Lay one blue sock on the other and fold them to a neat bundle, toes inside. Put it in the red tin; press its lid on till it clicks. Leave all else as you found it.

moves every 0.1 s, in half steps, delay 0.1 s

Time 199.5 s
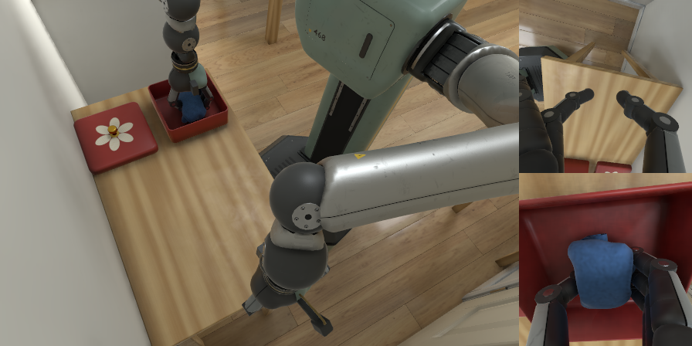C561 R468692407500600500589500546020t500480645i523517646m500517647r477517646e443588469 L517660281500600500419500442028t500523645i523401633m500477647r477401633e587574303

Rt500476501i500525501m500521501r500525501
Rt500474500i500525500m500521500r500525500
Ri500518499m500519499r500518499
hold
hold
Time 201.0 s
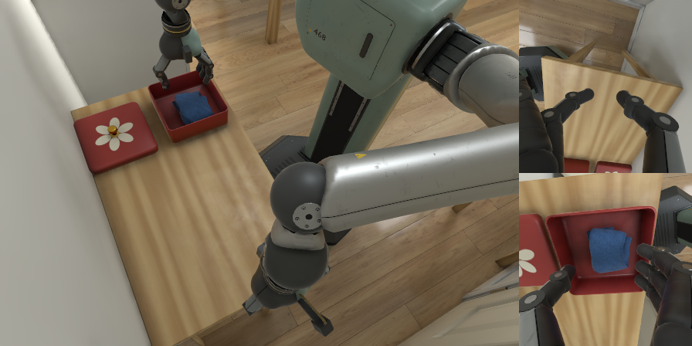C561 R465668411500600500588501547077t500451645i523547646m500547647r477547647e449579480 L517659281500600500419500442028t500523645i523401633m500477647r477401633e588574303

R495486507
hold
hold
hold
R480504487t500503500i500496500m500497500r500496500
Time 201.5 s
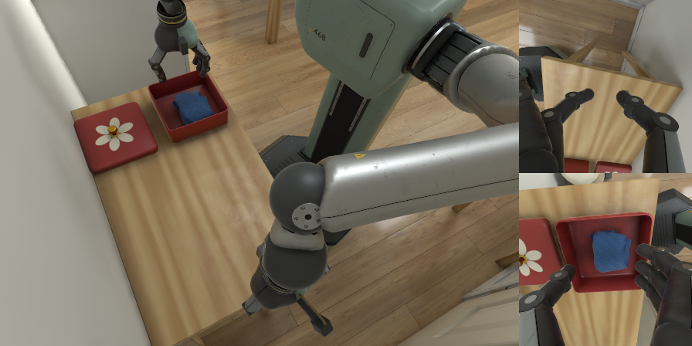C561 R463665412500600500588500547077t500451645i523547646m500547647r477547647e450578483 L517660281500600500419500442028t500523645i523401633m500477647r477401633e587574303

R456508472t500507500i500493500m500493500r500493500
R440510460t500510500i500490500m500490500r500490500
R433510454t500510500i500489500m500489500r500489500e492498455
R431510453t500510500i500488500m500488500r500488500e493496450
R429510453t500510500i500494500m500494500r500494500e493500448
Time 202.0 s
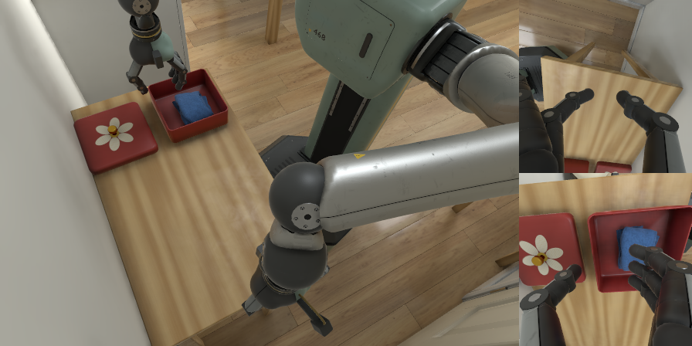C561 R449668402500600500588500547058t500461645i523536646m500536647r477536647e448579475 L517660281500600500419500442028t500523645i523401633m500477647r477401633e587574303

R429514451t500505500i500495500m500495500r500495500e492506443
R427518451t500505500i500496500m500496500r500496500e494508438
R425526449t500504499i500498500m500497500r500497500e493514432
R427532451t500512497i500494499m500493499r500494499e493520430
R440530460t500501500i500499500m500499500r500499500e496520438
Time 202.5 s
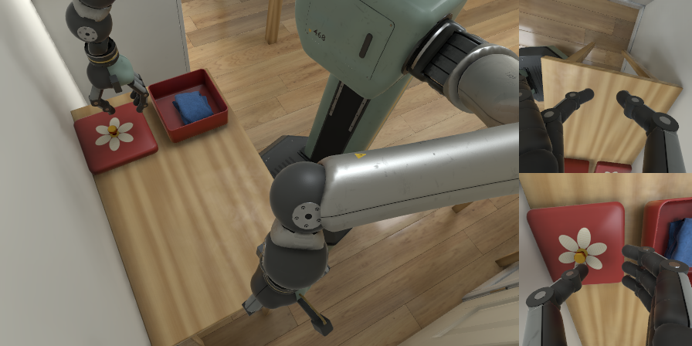C561 R429674388500600500588499547042t500469645i523529646m500529647r477529647e447580459 L517659281500600500419500442028t500523645i523401633m500477647r477401633e588574303

R458524471t500499500
R480512487t500497501
hold
hold
hold
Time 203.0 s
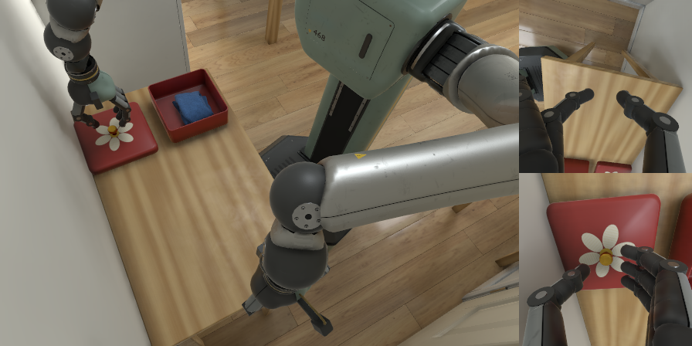C561 R421678383500600500588500547039t500471645i523528646m500528647r477528647e446583450 L517659281500600500419500442028t500523645i523401633m500477647r477401633e588574303

R500514498500498500500
R499530496
R500536498
R500532500
R502526502
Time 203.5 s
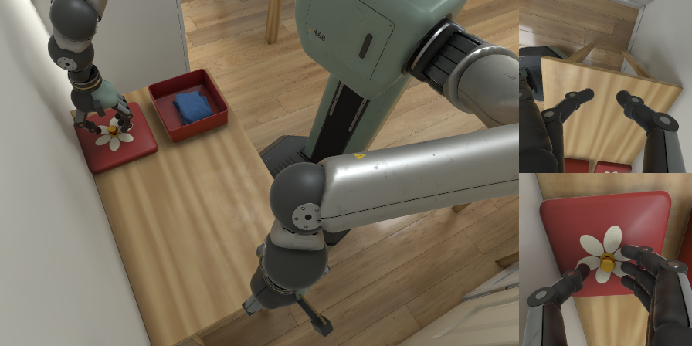C561 R420684382500600500588500548039t500470645i523528646m500528647r477528647e445586448 L517660281500600500419500442028t500523645i523401633m500477647r477401633e588574303

R502522502
R502514502
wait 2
Rt500502500i500499500m500498500r500498500
Rt500505500i500495500m500495500r500495500
hold
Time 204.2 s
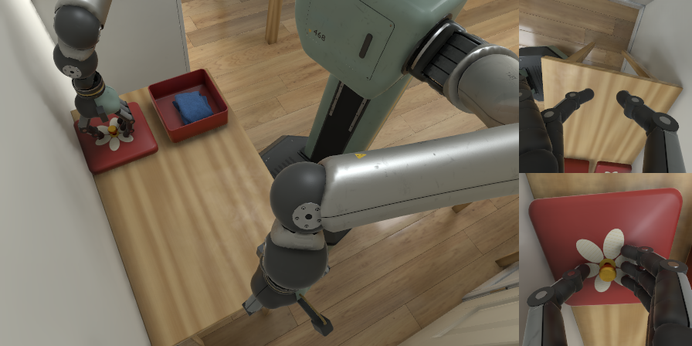C561 R421689382500600500588500548039t500471645i523528646m500527647r477528647e444589448 L517660281500600500419500442028t500523645i523401633m500477647r477401633e588574303

Rt500505500i500495500m500495500r500495500
Rt500505500i500495500m500495500r500495500
Rt500505500i500495500m500495500r500495500
Rt500505500i500495500m500495500r500495500
Rt500505500i500495500m500495500r500495500
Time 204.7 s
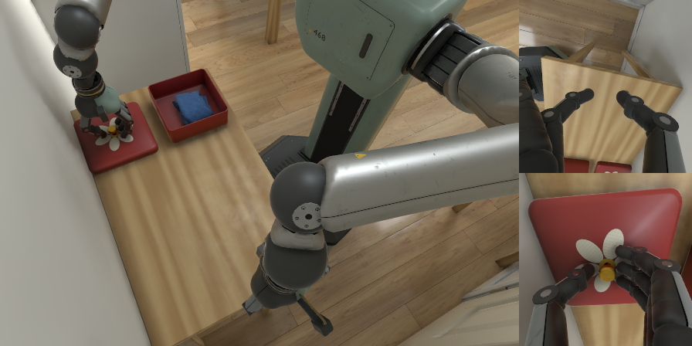C561 R421689382500600500588500548026t500478645i523520646m500522647r477520647e444589448 L517660281500600500419500442028t500523645i523401633m500477647r477401633e588574303

Rt500505500i500495500m500495500r500495500
Rt500505500i500495500m500494500r500495500
Rt500505500i500495500m500494500r500495500
Rt500505500i500495500m500494500r500495500
Rt500499500i500495500m500498499r500495500
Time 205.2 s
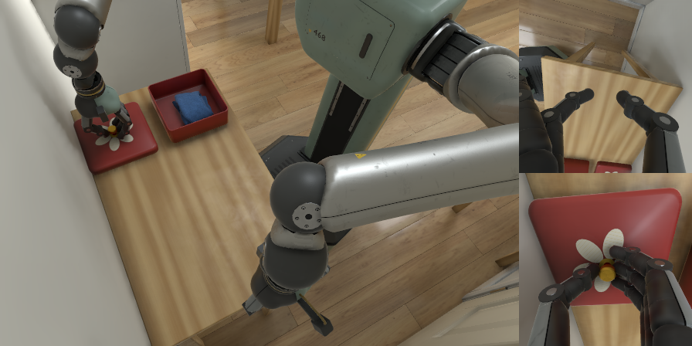C561 R421689382500600500588500548015t500484645i523513647m500517647r477513647e444589448 L517660281500600500419500442028t500523645i523401633m500477647r477401633e588574303

Rt500499500i500495500r500495500
Ri500495500r500495500
Ri500495500r500495500
Rt500505498i500499499m500497499r500499499
Rt500509497i500499498m500495498r500498498
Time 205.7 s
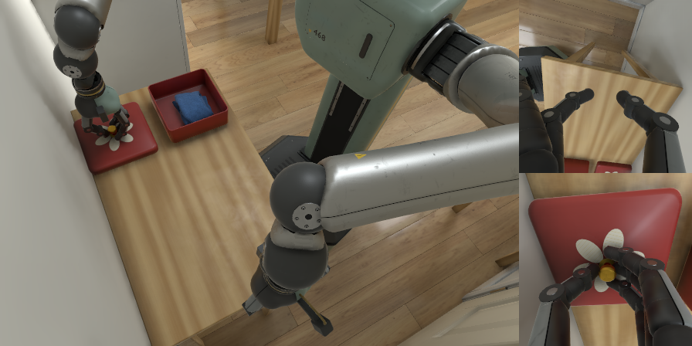C561 R421689382500600500588500548015t500484645i523506647m500516647r477506647e444589448 L517660281500600500419500442028t500523645i523401633m500477647r477401633e588574303

Rt500511496i500498498m500493498r500498498
hold
Rm500492498r500498499
hold
Ri500499500
R502494500
R502478500
R502458502
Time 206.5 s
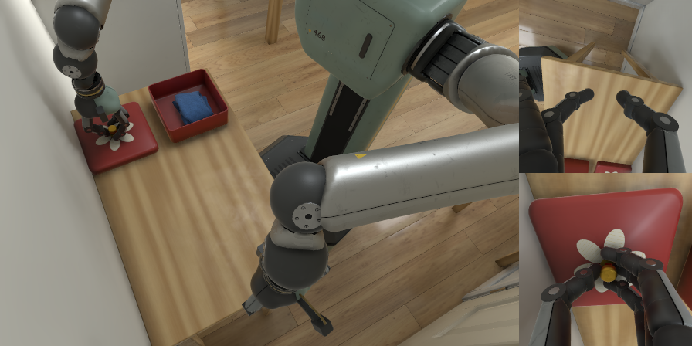C561 R421688382500600500588500548011t500487644i523503645m500516647r477503644e444589448 L517660281500600500419500442028t500523645i523401633m500477647r477401633e588574303

R503442504m500490497
R504432503
R517430510
R535436518
R556456529
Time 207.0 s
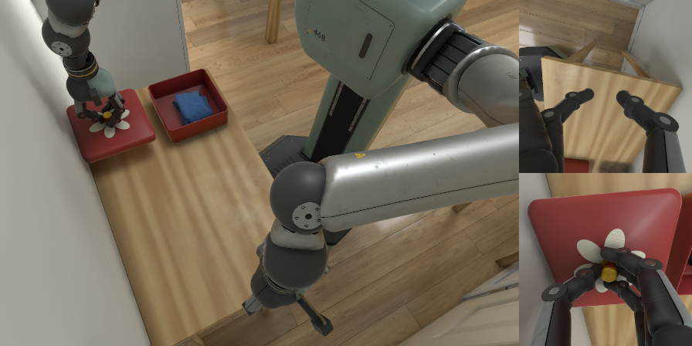C561 R422674383500600500588500548011t500488644i523503645m500516647r477503644e446582451 L517660281500600500419500442028t500523645i523401633m500477647r477401633e588574303

R574478541
R585492547
R591500548
R591504548500500500500e500502544
R589504547e502500542
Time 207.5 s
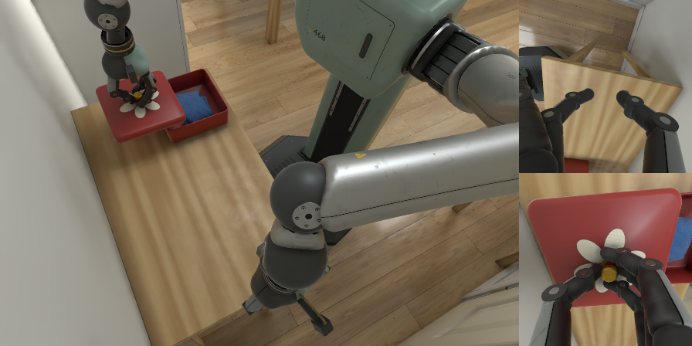C561 R442668393499600500588501548011t500488644i523503645m500516647r477503644e447579465 L517659281500600500419500442028t500523645i523401633m500477647r477401633e588574303

R587506545e508490533
R578504540500500498500e513482524
R561502532e510486515
R543502522
R522500511
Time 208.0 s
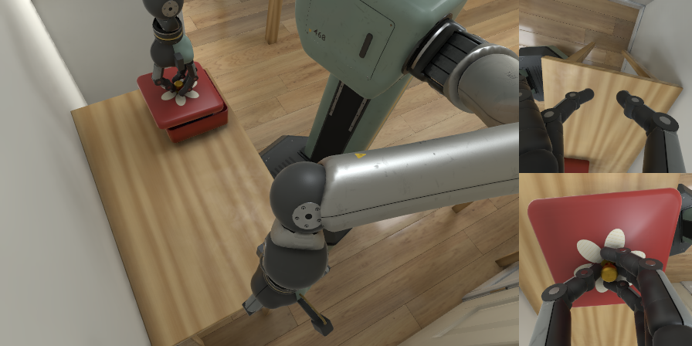C561 R463669405499600499588502548011t500488644i523503645m500516647r477503644e449577475 L517659281500600500419500442028t500523645i523401633m500477647r477401633e588574303

R508498503
hold
hold
R500500502
R500504502
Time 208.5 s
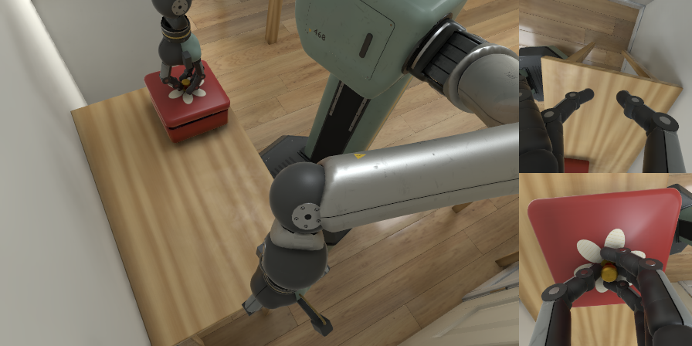C561 R465670406499600499588501548011t500488644i523503645m500516647r477503644e449577475 L517660281500600500419500442028t500523645i523401633m500477647r477401633e587574303

R500506500502500498500
R500508500503500496500
R500510500
R500510500502500498500
R502508502
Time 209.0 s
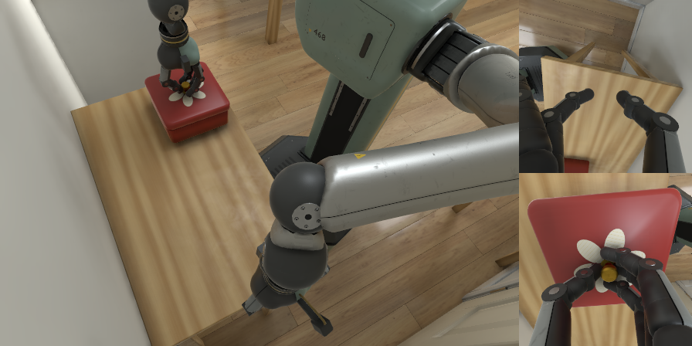C561 R465672406502600501588498548011t500488644i523503645m500516647r477503644e448578474 L517660281500600500419500442028t500523645i523401633m500477647r477401633e588574303

R502508502t500506498m500489496
R502510502
R502510500
R502510500
R502508502
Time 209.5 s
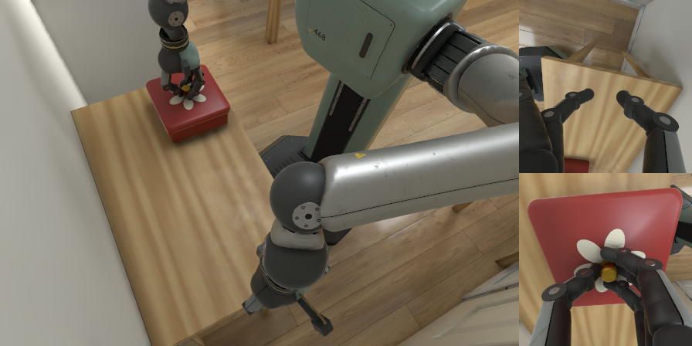C561 R465675406502600502588497548011t500488644i523503645m500516647r477503644e448579473 L517660281500600500419500442028t500523645i523401633m500477647r477401633e588574303

R502508502
R502510502
R500508502
R500506502
R500508502
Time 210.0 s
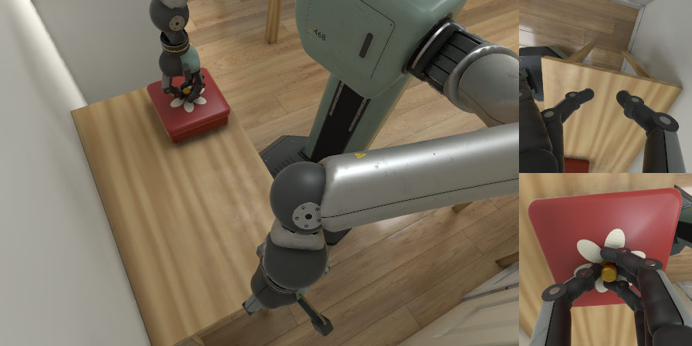C561 R465677406502600502588497548011t500488644i523503645m500516647r477503644e447580472 L517659281500600500419500442028t500523645i523401633m500477647r477401633e588574303

R500510502
R502514502
R502516502
R502518502t500508497i500499500m500491498r500499500
R502520502
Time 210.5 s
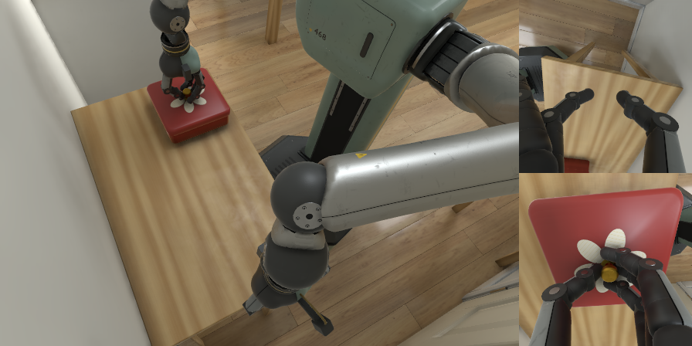C561 R465678406502600501588498548011t500488644i523503645m500517646r477503644e447581472 L517659281500600500419500442028t500523645i523401633m500477647r477401633e587574303

R500498502500500500500
hold
R502500502
hold
hold
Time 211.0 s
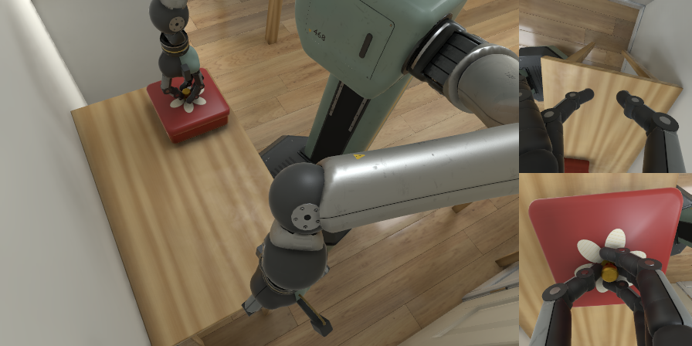C561 R465678406502600501588498548010t500488644i523502645m500517647r477502644e447581472 L517660281500600500419500442028t500523645i523401633m500477647r477401633e587574303

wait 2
R502496502t500511495i500499499m500490497r500498499
R502494502i500497499m500491498r500497499
R502494502500500500500t500504499i500499500m500497500r500499500
Rt500499500i500501501m500499500r500502501
Rt500498500i500503501m500500499
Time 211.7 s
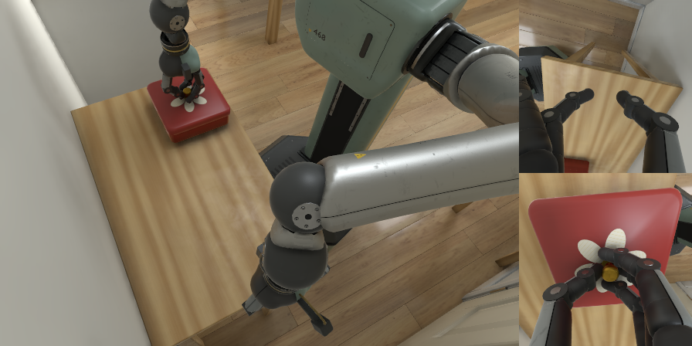C561 R465677406502600502588497548011t500489644i523501644m500518647r477500644e447581472 L517660281500600500419500442028t500523645i523401633m500477647r477401633e588574303

Rm500500499r500503500
Rt500499499i500503500m500501499r500503500
Rt500497500i500504500m500503500r500504500
Rt500492500i500510501m500506500r500510501
Rt500487500i500517501m500510499r500517502
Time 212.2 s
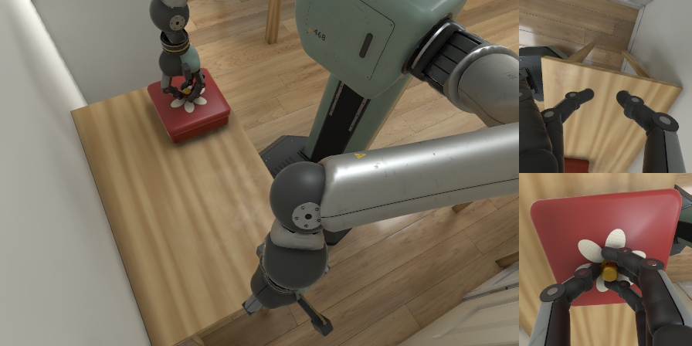C561 R465677406502600501588497548018t500485644i523505645m500521647r477505644e447581472 L517659281500600500419500442028t500523645i523401633m500477647r477401633e588574303

Rt500487500i500517501m500512499r500518502
Rt500488500i500517501m500511499r500517501
Rt500493501m500505500
Rm500501500
Rm500498500r500503500
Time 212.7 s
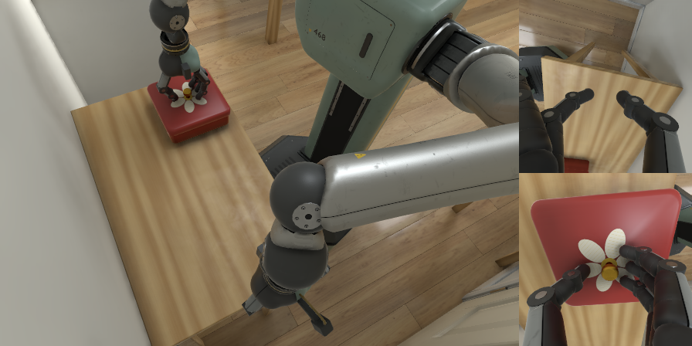C561 R465677406502600501588497548046t500470645i523527646m500534646r477527646e447581472 L517660281500600500419500442028t500523645i523401633m500477647r477401633e588574303

R502494502m500497500
R502470502m500497500
R504442501t500498499i500503500m500499500r500503500
R515416506e525460519
R524404513498500502500t500498500e540438527
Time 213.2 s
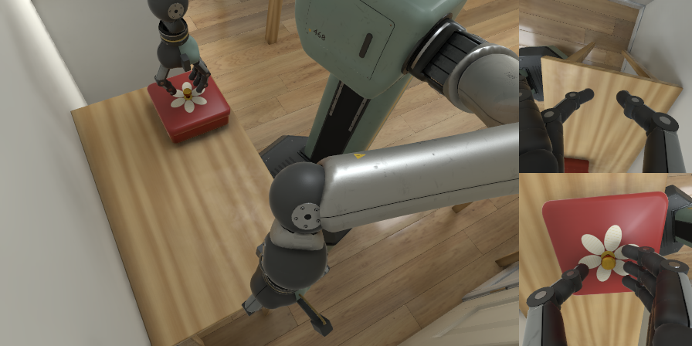C561 R466669406502600501588498548044t500469645i523530646m500531646r477530646e448578474 L517660281500600500419500442028t500523645i523401633m500477647r477401633e588574303

R528416514t500497500i500503500m500502500r500503500e540446525
R526442513500500502500e526468515
R513470508
R504490503
hold
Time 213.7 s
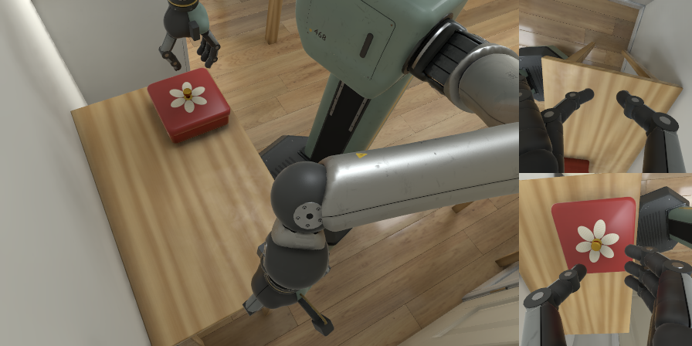C561 R471653409500600500588500548049t500466645i523533646m500533646r477533646e456568480 L517659281500600500419500442028t500523645i523401633m500477647r477401633e587574303

hold
hold
hold
hold
hold
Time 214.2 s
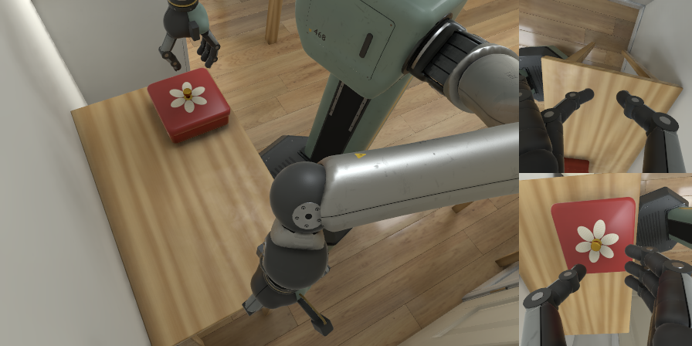C561 R471653409500600501588499548049t500466645i523533646m500533646r477533646e456568480 L517659281500600500419500442028t500523645i523401633m500477647r477401633e587574303

hold
hold
hold
hold
hold
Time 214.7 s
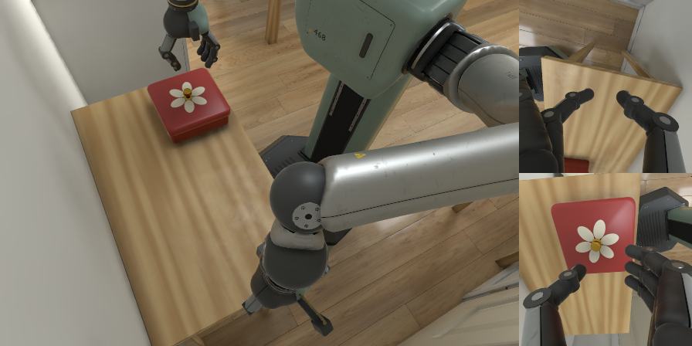C561 R471653409500600501588499548049t500466645i523533646m500533646r477533646e456568480 L517660281500600500419500442028t500523645i523401633m500477647r477401633e587574303

done
